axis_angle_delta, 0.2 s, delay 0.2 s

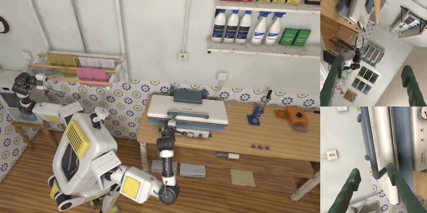R 652 -272 1161, 73 58 -37, -26 -26 -93, 59. L 118 278 1387, 79 -59 -15, 32 19 93, 124. Camera -33 -965 2213, 45 57 -69, 79 -61 1

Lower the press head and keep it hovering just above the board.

done
